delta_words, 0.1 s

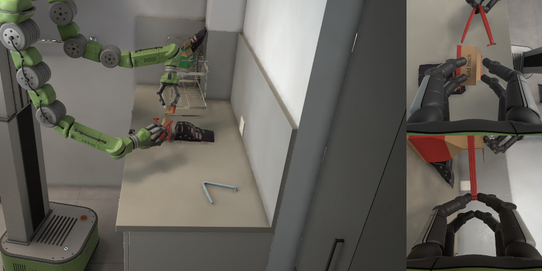R -103 952 1695, 74 -1 67, 2 -100 -3, 5, tips 18 -10 146, 18 11 147, -18 6 144, -18 -6 144. L -100 895 1890, -2 87 -50, -100 -1 4, 27, tips 18 22 147, 18 -22 147, -18 -22 146, -18 22 146. Base. Camera 1086, 4 49 87, 100 -9 0

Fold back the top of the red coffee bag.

R down 1 tipaway 0 close 5t500509496i500486494m500495497r500506497 L down 14 away 1 tipaway 0 close 2t500499500i500500500m500501500r500500500 B500500500
